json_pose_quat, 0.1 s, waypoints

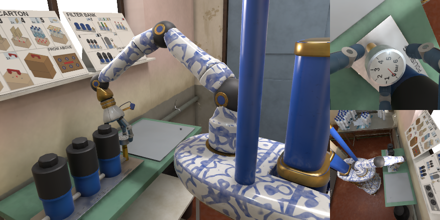R 475 123 105, -37 -6 -93, -59 79 18, 61, tips 0 -38 146, 33 20 147, -33 19 146. Base. Camera -276 679 541, 64 -70 -32, -75 -66 -5
{"arm": {"position": [0.475, 0.123, 0.105], "rotation": [0.186, 0.323, -0.927, -0.032], "gripper": 0.061, "thumb": [0.000, -0.038, 0.146], "index": [0.033, 0.020, 0.147], "middle": [-0.033, 0.019, 0.146]}, "base": [0.000, 0.000, 0.000]}

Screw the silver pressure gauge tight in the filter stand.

{"arm": {"rotation": [0.185, 0.319, -0.929, -0.034], "gripper": 0.057, "thumb": [0.000, -0.036, 0.146], "index": [0.031, 0.018, 0.147], "middle": [-0.031, 0.018, 0.146]}}
